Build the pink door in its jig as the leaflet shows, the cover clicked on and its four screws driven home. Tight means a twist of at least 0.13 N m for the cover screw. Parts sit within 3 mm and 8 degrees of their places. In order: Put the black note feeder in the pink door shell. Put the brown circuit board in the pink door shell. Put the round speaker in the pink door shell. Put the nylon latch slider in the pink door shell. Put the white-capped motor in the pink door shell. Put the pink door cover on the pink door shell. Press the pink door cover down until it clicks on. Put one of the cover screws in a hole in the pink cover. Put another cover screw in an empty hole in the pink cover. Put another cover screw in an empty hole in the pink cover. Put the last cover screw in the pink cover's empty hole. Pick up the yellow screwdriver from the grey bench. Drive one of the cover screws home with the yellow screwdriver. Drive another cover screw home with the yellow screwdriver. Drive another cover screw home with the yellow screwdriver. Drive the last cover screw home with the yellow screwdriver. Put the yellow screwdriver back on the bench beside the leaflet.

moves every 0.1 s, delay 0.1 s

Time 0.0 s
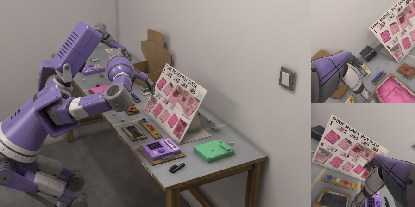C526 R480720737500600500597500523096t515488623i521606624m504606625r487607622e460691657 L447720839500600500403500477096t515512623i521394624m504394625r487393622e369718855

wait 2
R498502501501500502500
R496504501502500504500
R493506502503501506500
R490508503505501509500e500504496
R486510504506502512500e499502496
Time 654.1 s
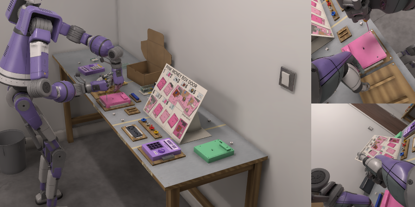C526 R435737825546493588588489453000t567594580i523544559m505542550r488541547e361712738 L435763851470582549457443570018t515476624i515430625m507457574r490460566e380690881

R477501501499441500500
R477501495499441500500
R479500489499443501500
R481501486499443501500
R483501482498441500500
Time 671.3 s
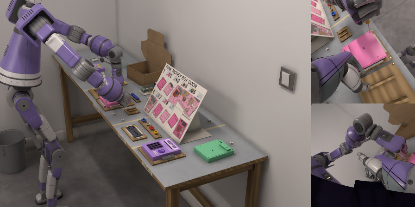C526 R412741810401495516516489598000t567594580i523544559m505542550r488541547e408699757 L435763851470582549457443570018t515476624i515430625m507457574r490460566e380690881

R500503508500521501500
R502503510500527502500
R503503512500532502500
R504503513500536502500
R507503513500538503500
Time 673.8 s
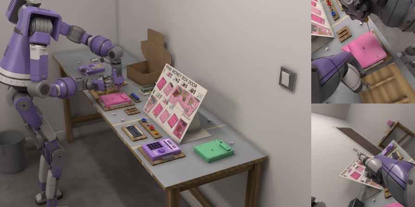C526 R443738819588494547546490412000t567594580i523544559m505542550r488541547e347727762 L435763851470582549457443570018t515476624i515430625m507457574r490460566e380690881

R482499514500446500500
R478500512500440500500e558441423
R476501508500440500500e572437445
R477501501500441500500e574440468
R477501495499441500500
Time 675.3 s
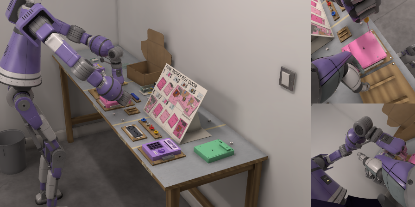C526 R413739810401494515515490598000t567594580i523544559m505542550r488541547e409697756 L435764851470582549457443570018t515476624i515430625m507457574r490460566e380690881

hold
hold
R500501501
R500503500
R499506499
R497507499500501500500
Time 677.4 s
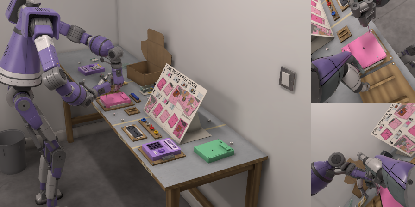C526 R429741826512495599598488488000t567594580i523544559m505542550r488541547e371705733 L435763851470582549457443570018t515476624i515430625m507457574r490460566e380690881

R517504496502542501500
R516504494502542501500
R515504492502542501500e459540558
R514503490502541500500e472533562
R513503489502540500500
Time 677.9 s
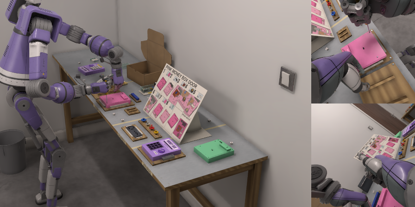C526 R439741823570495572571488430000t567594580i523544559m505542550r488541547e350722751 L435763851470582549457443570018t515476624i515430625m507457574r490460566e380690881

R509503489502533500500e493519556
R506502491502525500500e506511537
R503498493502515500500e508505517
R500493497502504499500e501500502
R497490503501487498500e496494479
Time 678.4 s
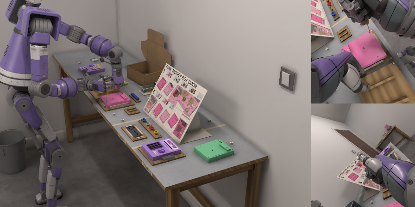C526 R444741817596496529528489405000t567594580i523544559m505542550r488541547e347730772 L435764851470582549457443570018t515476624i515430625m507457574r490460566e380690881

R493493509501471499500e501485453
R487498512500456500500e516470427
R482499514500446500500e538455417
R478500512500440500500e559441422
R476501508500439500500e573437442
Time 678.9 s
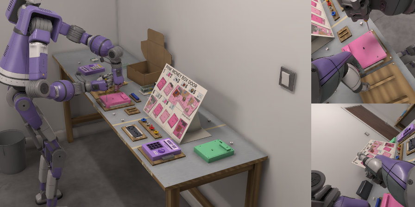C526 R438737823565493576575489435000t567594580i523544559m505542550r488541547e353719746 L435763851470582549457443570018t515476624i515430625m507457574r490460566e380690881

R476500501500440500500
R477502495499442501500
R479500490499442500500
R480501486499442500500
R483501482499441500500
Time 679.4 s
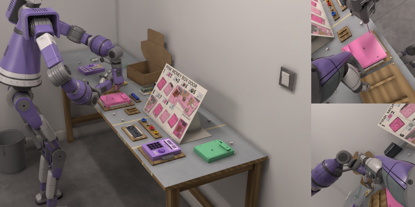C526 R422737825466493594594489533000t567594580i523544559m505542550r488541547e387693731 L435763851470582549457443570018t515476624i515430625m507457574r490460566e380690881

R487502480498442500500
R492501481498449500500
R496500484498460500500e530508544
R498501488499471500500e522505536
R499502493500482499500e514505527
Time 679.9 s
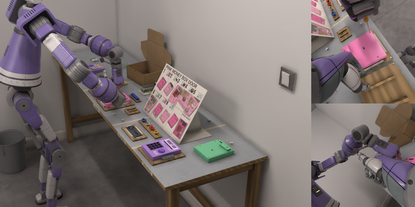C526 R413738813405494530530490595000t567594580i523544559m505542550r488541547e405697750 L435764851470582549457443570018t515476624i515430625m507457574r490460566e380690881

R499503497500490500500e507505517
hold
R500501499500498500500
R500500500
hold
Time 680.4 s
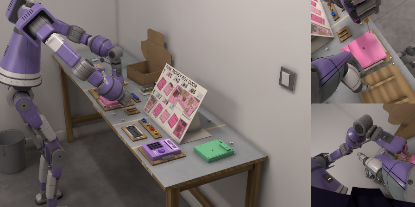C526 R413739810401494513513491599000t567594580i523544559m505542550r488541547e409698758 L435764851470582549457443570018t515476624i515430625m507457574r490460566e380690881

hold
R500501500
R500503500
R499506499
R497507498501501500500
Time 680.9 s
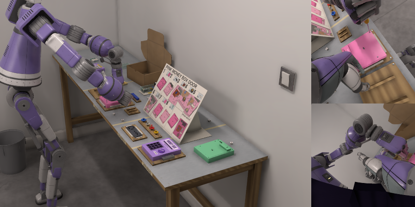C526 R413740810401494512513490599000t567594580i523544559m505542550r488541547e409699759 L435763851470582549457443570018t515476624i515430625m507457574r490460566e380690881

R497505501501506500500
R499504504500512500500
R500503508499519501500
R501503510499526502500
R503503512500531502500
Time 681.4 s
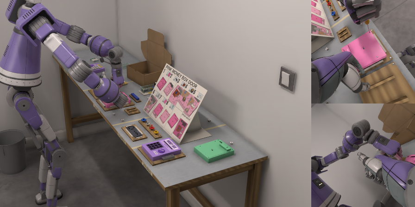C526 R413741814407496537537489592000t567594580i523544559m505542550r488541547e404697749 L435764851470582549457443570018t515476624i515430625m507457574r490460566e380690881

R504503513500535502500
R506503513500537503500
R509503512501539503500
R511503511501540502500
R512503510501539502500
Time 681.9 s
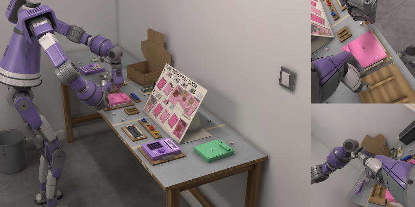C526 R418741822443495582582488556000t567594580i523544559m505542550r488541547e393694736 L435764851470582549457443570018t515476624i515430625m507457574r490460566e380690881

R514503508501539503500e469512490
R515503506501539503500e465519496
R515504504501540502500e458527502
R516504502501540502500
R516504500501541502500
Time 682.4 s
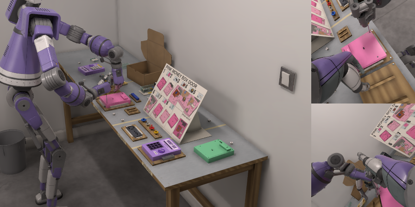C526 R428741826509495599599488490000t567594580i523544559m505542550r488541547e376701731 L435763851470582549457443570018t515476624i515430625m507457574r490460566e380690881

R516503497502541501500
R516504494502542501500
R516504492502543501500e456541558
R515504491502542501500
R513503489502540500500
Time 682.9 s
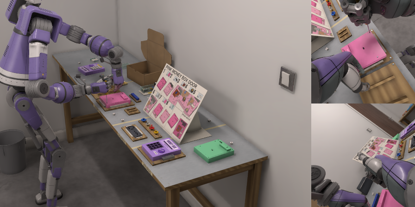C526 R440741822578495563562488422000t567594580i523544559m505542550r488541547e347725756 L435763851470582549457443570018t515476624i515430625m507457574r490460566e380690881

R510503489502534500500e490520558
R507503491502528500500e501513544
R504499493502517500500
R500493496
R497490501502491498500
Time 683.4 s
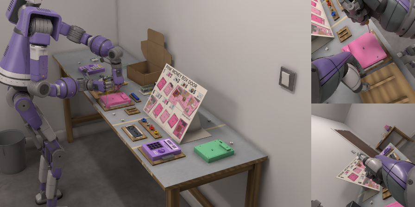C526 R444740816596495528528489405000t567594580i523544559m505542550r488541547e345730774 L435764851470582549457443570018t515476624i515430625m507457574r490460566e380690881

R494493507501475499500
R489497512501459499500
R483499514501447500500e535458415
R479500512500441500500e557444418
R477500509500440500500e573436437
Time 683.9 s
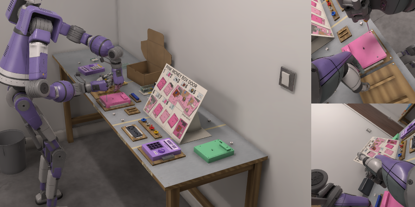C526 R435737825551493586585489449000t567594580i523544559m505542550r488541547e358714740 L435763851470582549457443570018t515476624i515430625m507457574r490460566e380690881

R476501503499440500500
R477501496499442500500
R478501490499441500500
R480500486499439500500
R483501482499440500500
